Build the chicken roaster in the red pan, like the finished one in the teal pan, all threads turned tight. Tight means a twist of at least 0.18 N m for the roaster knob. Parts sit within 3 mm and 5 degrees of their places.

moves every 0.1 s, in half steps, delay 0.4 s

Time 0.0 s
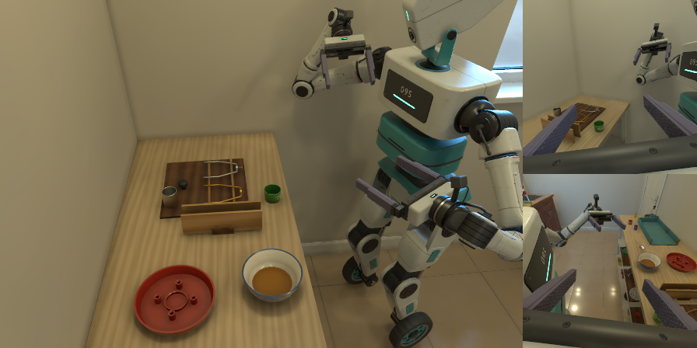C538 R568637541506550413400510499128e540673616 L572653450447507584584489554128e662690423

hold
B500500504
B500500513
B500500526
L501500499 B500500540
B500500551
R501500499 L501500499 B500500560
L501500499 B500500567
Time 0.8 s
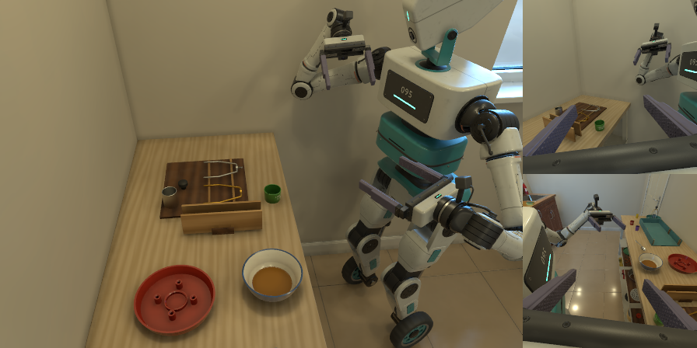C538 R568637539508550414401510496128e539673615 L574653448445507583582489556128e664690424

B500500572
B500500575
B500500574
R500500500 B500500571
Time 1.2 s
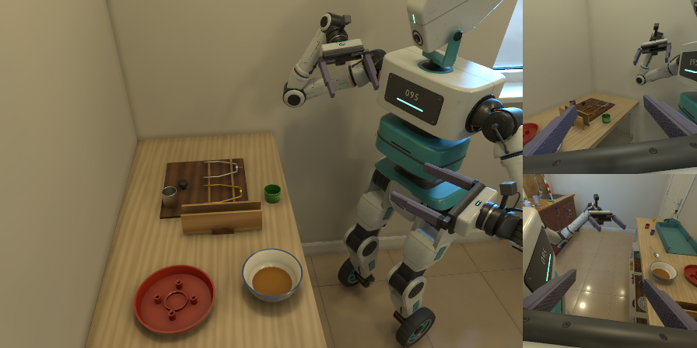C538 R570637527522550416403510480128e530673599 L591653438432507573572489569128e681690428

B500500565
B500500558
B500500548
L499500501 B500500537
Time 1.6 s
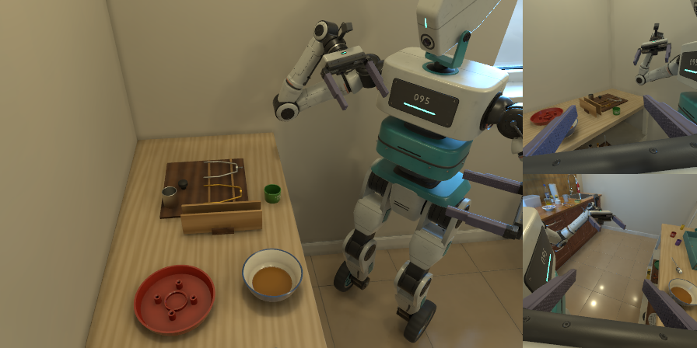C538 R576637511541550423410510459128e520673572 L615653429417507556555489583128e706690440

B500500524
B500500511
R499500501 L497500500
hold
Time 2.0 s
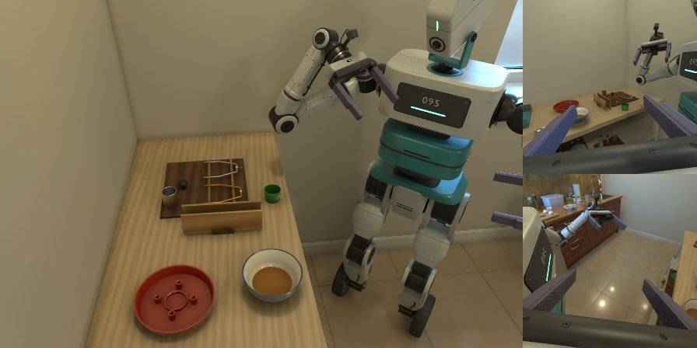C538 R582637500553550431418510444128e517673550 L635653426409507541540489591128e723690453

hold
hold
hold
B505500500
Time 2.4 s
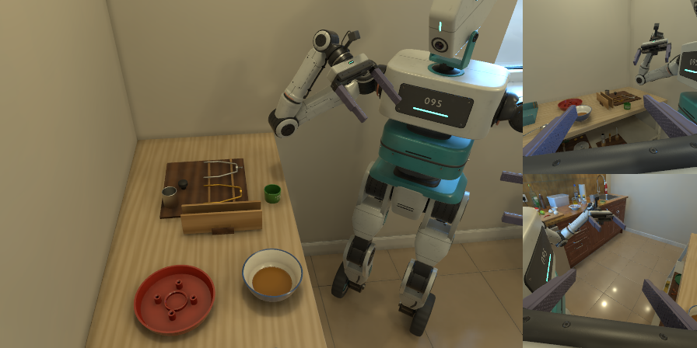C538 R583637499555550433419510442128e517673544 L638653426408507538537489592128e727690456

B515500500
B528500500
B540500499
B550500499
B557500499
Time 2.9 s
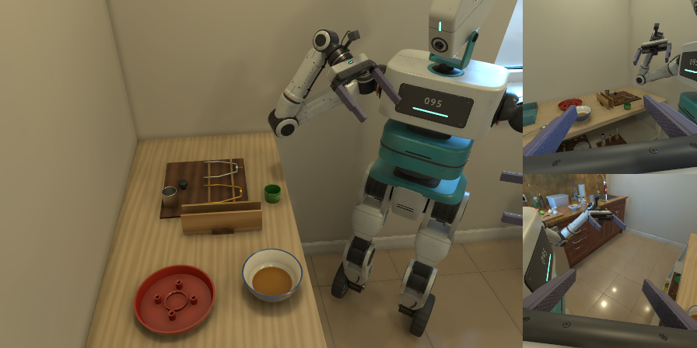C538 R583637498555550432419509442128e516673544 L637652425408507538538489592128e727690456

B561500500
B563500500
B562500499
B558500499
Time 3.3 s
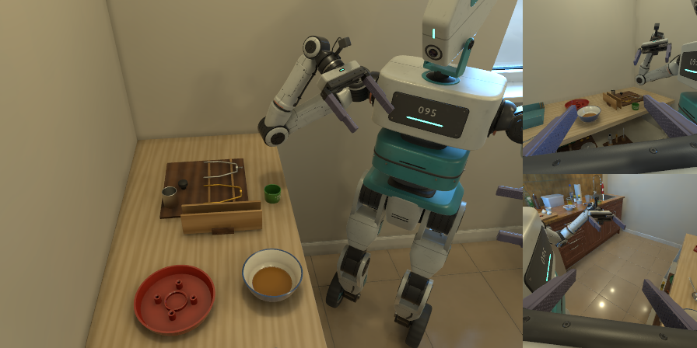C538 R572637482554550432419510442128e508673531 L627653410408507538538489592128e718690442

B552500499
B544500500
B533500500
B521500500
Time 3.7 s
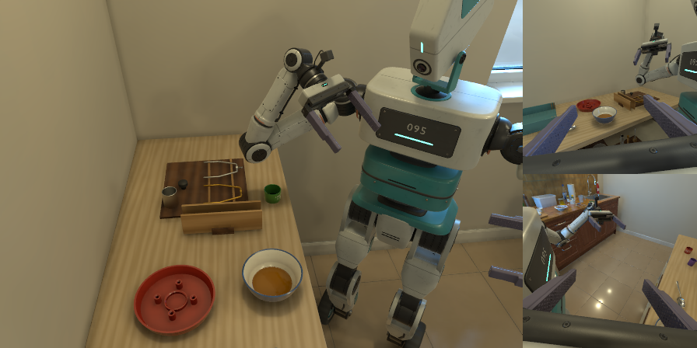C538 R558637459554550432419510442128e493673508 L612653386408507539538489592128e703690419

B509500499
B501500496
B499500489
B500500480
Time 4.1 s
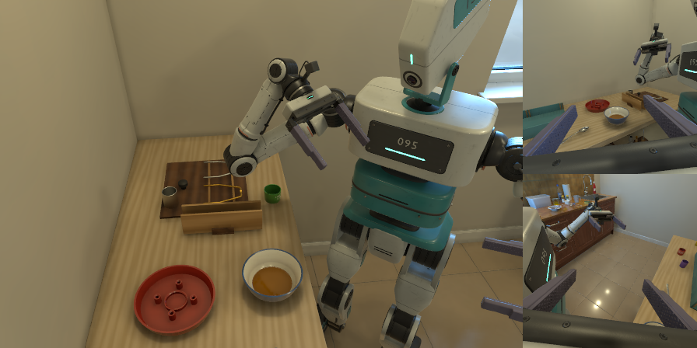C538 R548637444554550433419510442128e483673491 L603653371408507539538488592128e693690402

B500500471
R497500500 L497500500 B500500463
B501500456
B501500449
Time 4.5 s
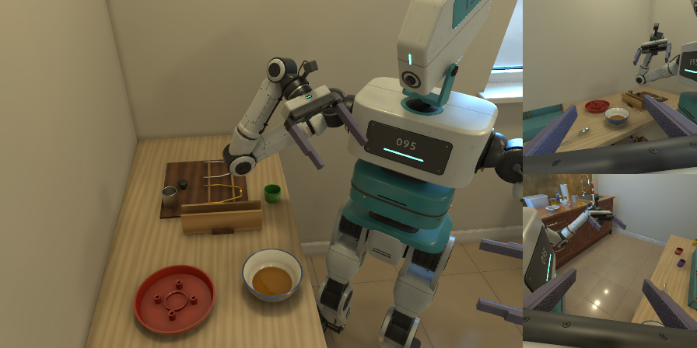C538 R547637445553550431418510444128e482673491 L600653371409507541540489591128e690690399

B500500442
L499500501 B500500436
L499500501 B500500431
B500500426
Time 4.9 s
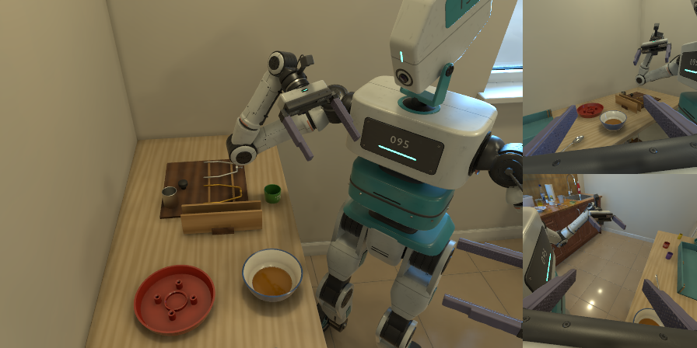C538 R542637452544550425412510454128e483673505 L586653372415507552551489585128e680690390

B500500423
B500500421
L500500500500500500500 B500500419
L500500500 B500500418
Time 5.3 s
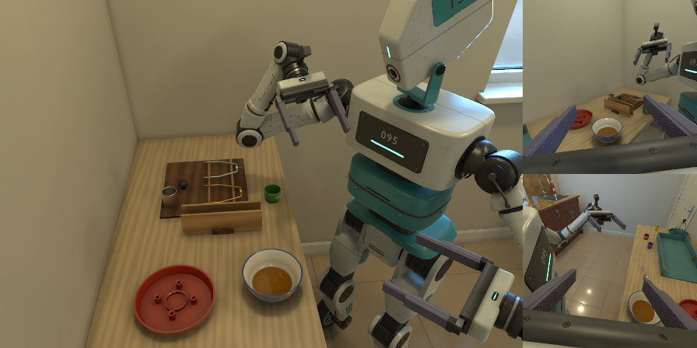C538 R536637466528550418404510473128e488673528 L563653379427507568567489574128e660690378

B500500419
B500500420
B500500422
B500500425
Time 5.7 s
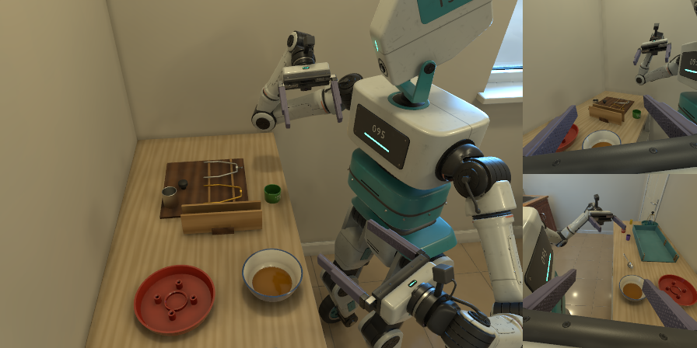C538 R533637484508550414401510497128e502673555 L538653393446507584583489555128e632690368

B500500430
B500500435
B500500440
B500500446
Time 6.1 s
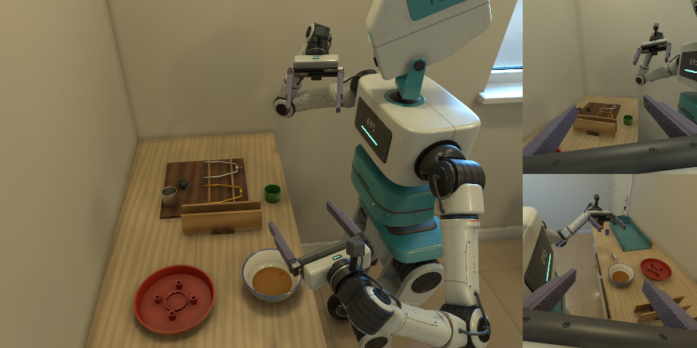C538 R535637502486550414403510521128e522673579 L517653412467507594594489533128e603690366

B500500453
L501500499 B500500460
B500500468
L500500497 B500500476
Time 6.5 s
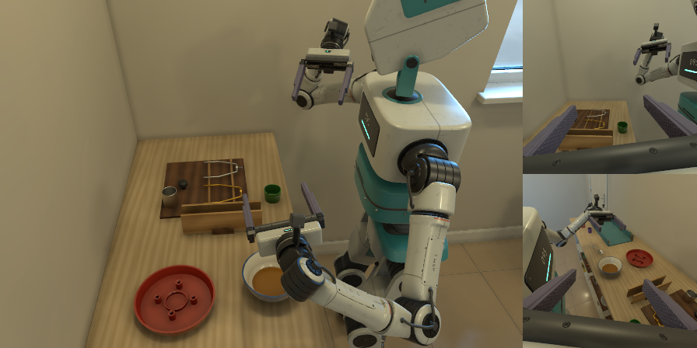C538 R539637515470550419409510539128e542673594 L505653431486507599598489515128e578690369

B500500485
R500500497 L500500497
hold
hold
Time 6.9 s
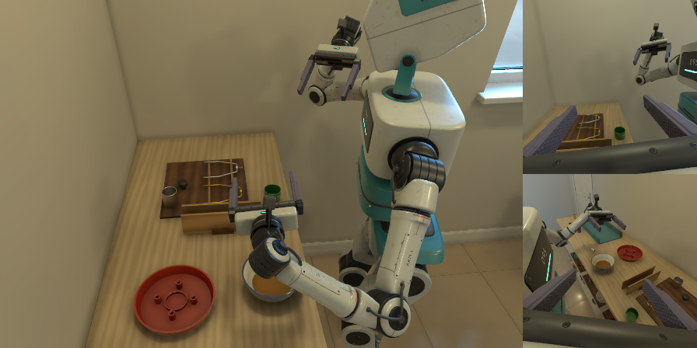C538 R543637523461550422414510550128e556673602 L499653443497507600599489503128e564690374

hold
hold
L489496512494498500492
L474492528490496499469
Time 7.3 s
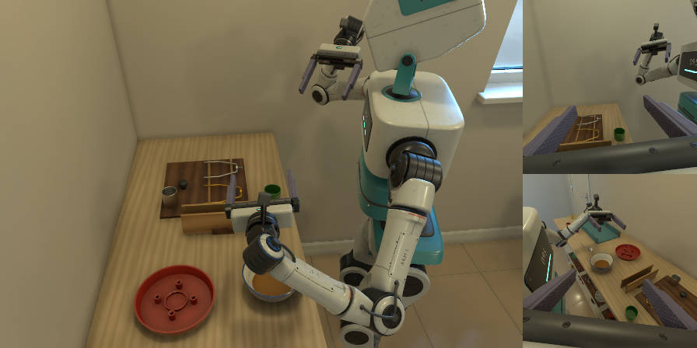C538 R543637524460550423415510551128e559673603 L498653445499507600599489502128e561690375

L454494550483492501500
L435500567475488501460
L423512574473484500500
L418528571473480500495
L416542567473478500500
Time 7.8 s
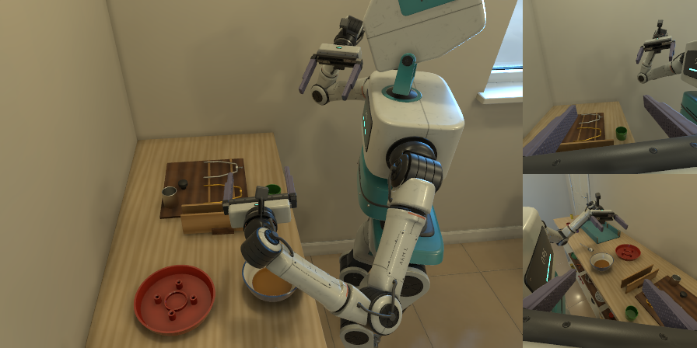C538 R543637524460550423415510551128e559673603 L496652448498511599599488503125e558688374

L415548563476476499500e446486537
L414554560477474498500e449492543
L416558555477474498500e451492547
L417560554476474497500
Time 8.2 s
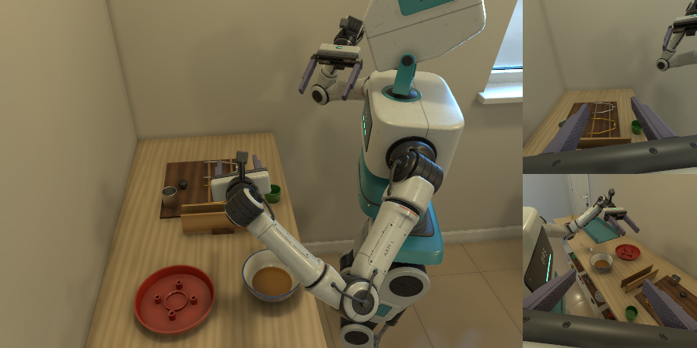C538 R543637524460550423415510551128e559673603 L480655463488530595598490516080e544680376

L418562553477474495500
L421562550480474495500
L424562547480476495500
L428562545480476492500
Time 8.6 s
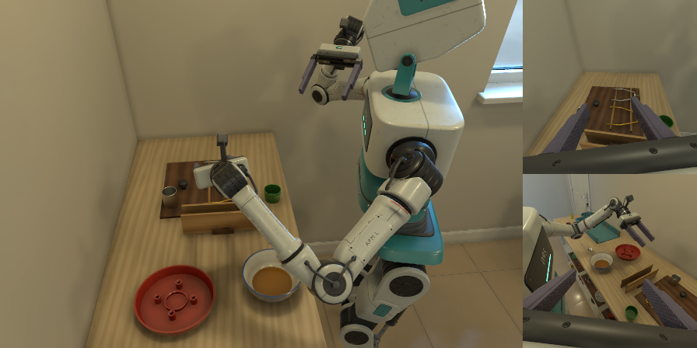C538 R543637524460550423415510551128e559673603 L462666476473546584594494534080e533677385

L432562546483478492500
L438562543484480494500
L445564536486482492500
L457568528487484493500
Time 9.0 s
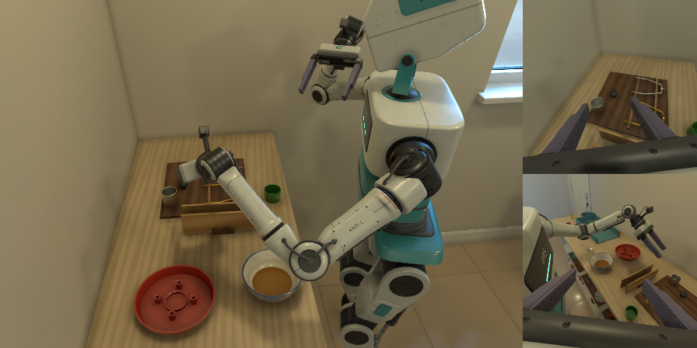C538 R543637524460550423415510551128e559673603 L445679487461560570586497551080e523674398

L471570522491488495500
L484558515
L492540509499496499500
L497522503
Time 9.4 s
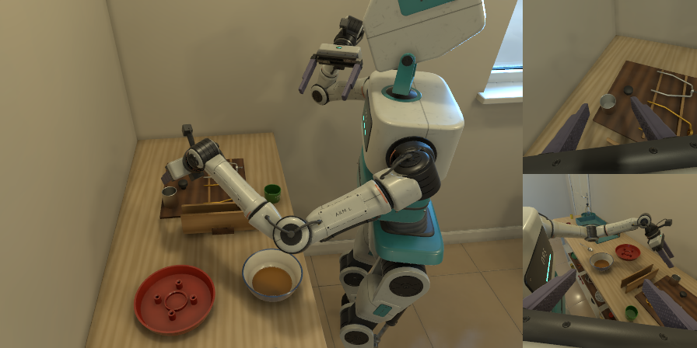C538 R543637524460550423415510551128e559673603 L432693496456571556578499563080e516671414

hold
hold
hold
L496510504
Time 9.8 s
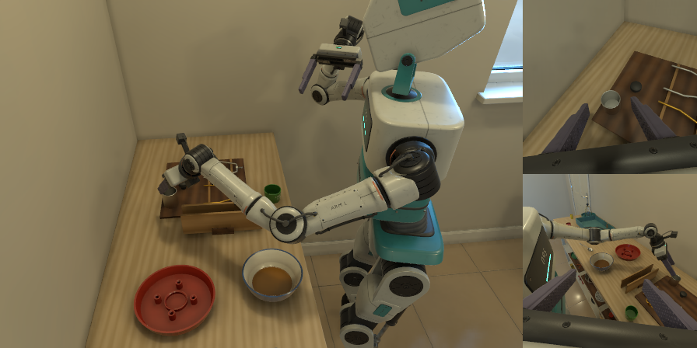C538 R543637524460550423415510551128e559673603 L427705499455574550574499567080e515672421

L490522510
L485536519
L478546523
L477550525
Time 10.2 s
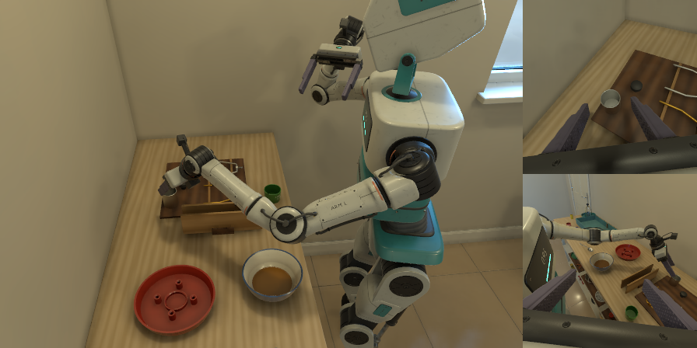C538 R543637524460550423415510551128e559673603 L427706499455574550574500568080e515672421

L478546523499500501500
L484538520
L488530516
L492522509
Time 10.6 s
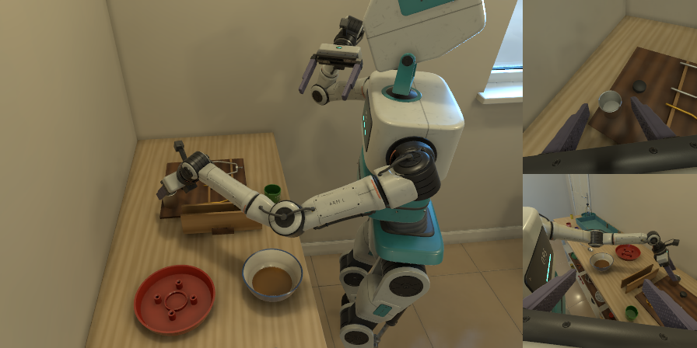C538 R543637524460550423415510551128e559673603 L423714504455574550574499567080e515673427

L493512504
hold
hold
hold
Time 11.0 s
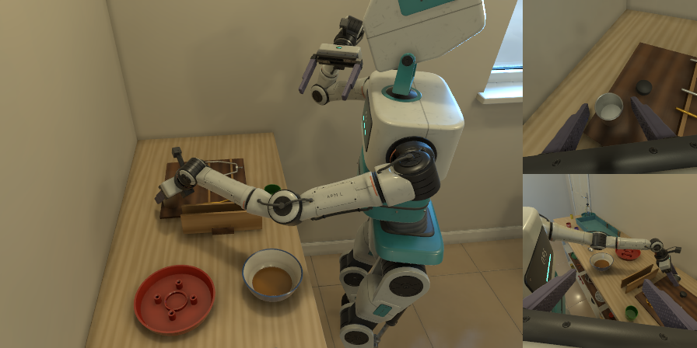C538 R543637524460550423415510551128e559673603 L420722508455574549574500567080e515671436

L501502499500500500460
L500502500500500500460
L500500500500500500460
hold
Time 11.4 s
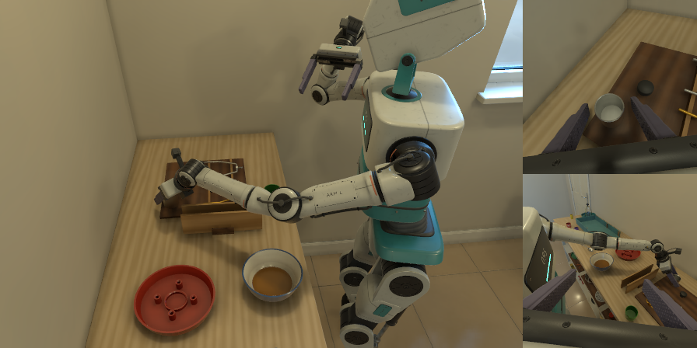C538 R543637524460550423415510551128e559673603 L419723508455574549574500567080e515671437

L500500500500500500460
L500502500500500500490
L500502500500500500490
L500502500500500500490
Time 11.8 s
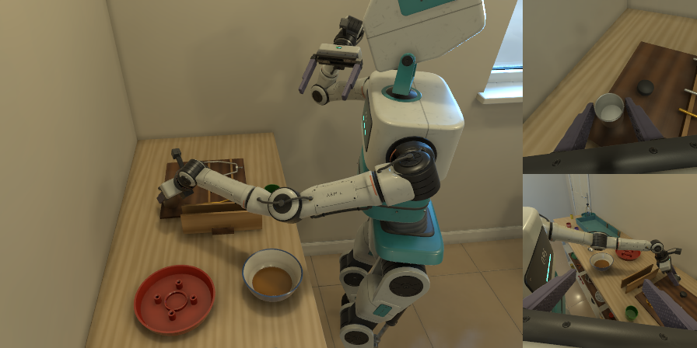C538 R543637524460550423415510551128e559673603 L419723508455574550574500567050e515671437

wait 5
L499488499
L499474499
L499452501
L501440501
L500426500
L498418496500498500500e491476492
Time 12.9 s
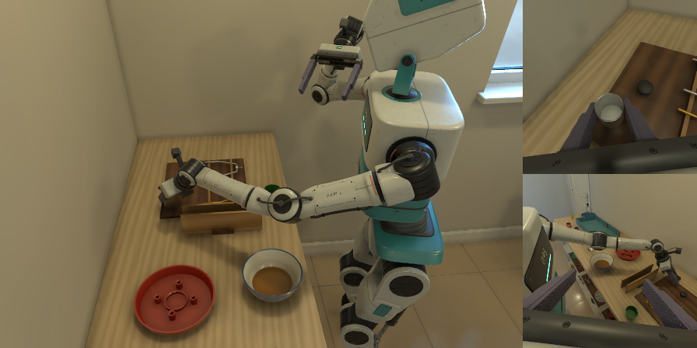C538 R543637524460550423415510551128e559673603 L419722508455574549574500567049e515671437

L500422473500494500500
L502434445500490500500
L503458418500486500500
L505478401501484499500
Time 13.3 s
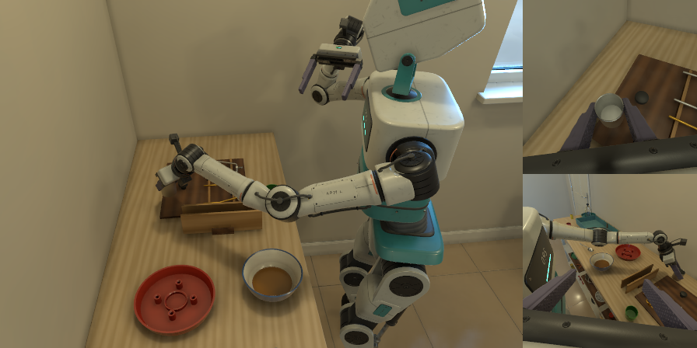C538 R543637524460550423415510551128e559673603 L419708508455574549574500568049e513667434

L505494392501484499500
L504498389500482500500
L509502388500480500500
L511502388500480500500e531518428
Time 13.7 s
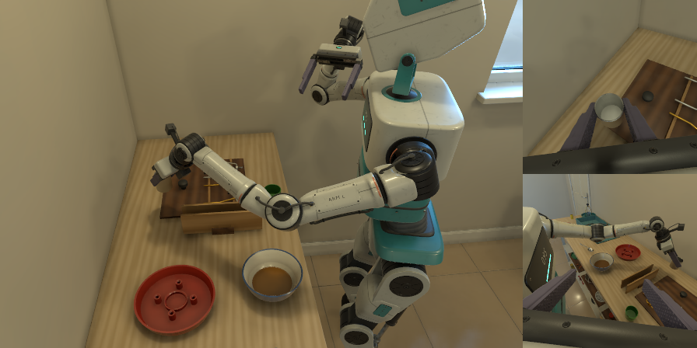C538 R543637524460550423414510551128e559673603 L420696494450574545567501574049e512665425

L516502386500480500500e534516431
L518502386500480500500
L523502387500478500500
L529500390500476497500
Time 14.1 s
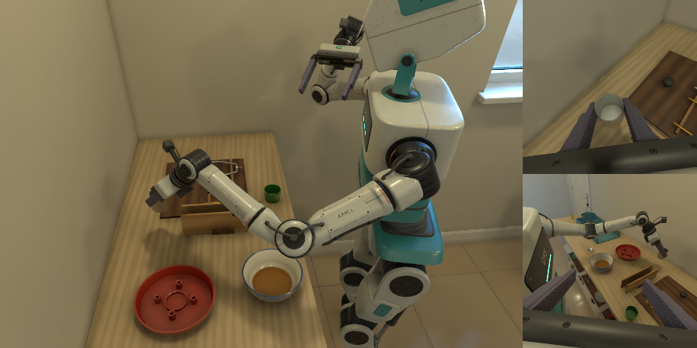C538 R543637524460550423414510551128e559673603 L421695470444574538556500583049e517669407

L534500393500476497500
L539502394500476500500
L539508397500476500500
L536516402500476500500
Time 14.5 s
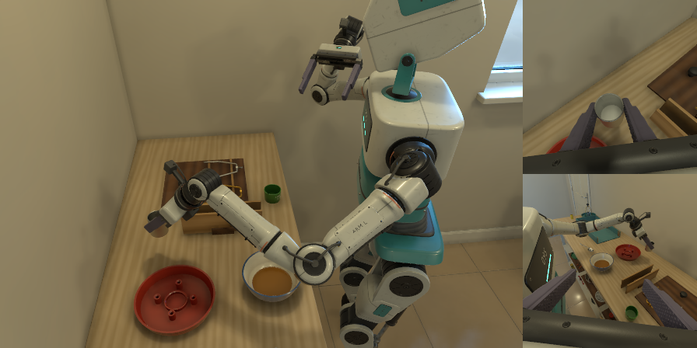C538 R543637524460550423414510551128e559673603 L426696445439574528542500591049e526672391

L531532417499480499500
L526548434499484499500
L514564461500490500500
L505570486500494500500
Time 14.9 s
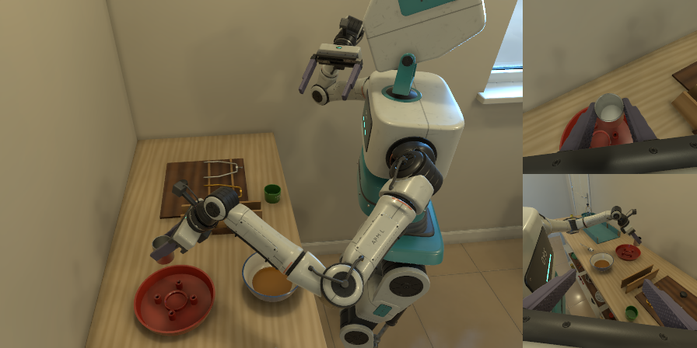C538 R543637524460550423414510551128e559673603 L434697422435574517525500597049e538671376

L501560499
L500540500
L501520499
hold
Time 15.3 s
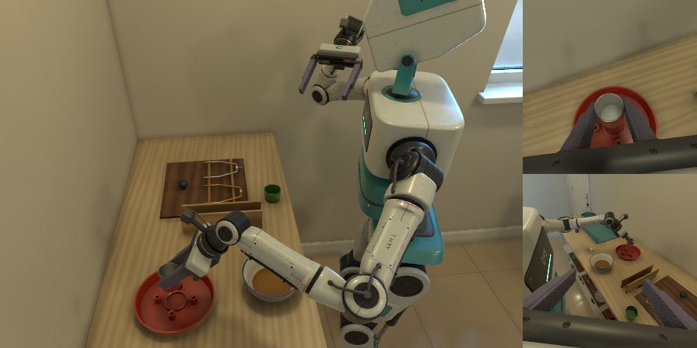C538 R543637524460550423414510551128e559673603 L438708410433574510514500599049e548671368

L500500500
hold
hold
L501504501
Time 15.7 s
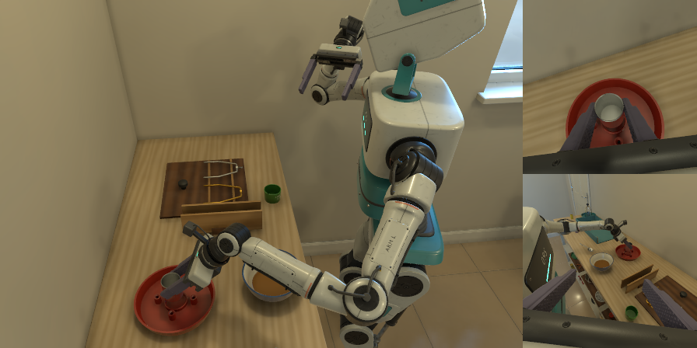C538 R543637524460550423415510551128e559673603 L438716410433574509514500599049e549674369

L501510501
L501520501
L501526501
L501524501
L501520501
L501516501
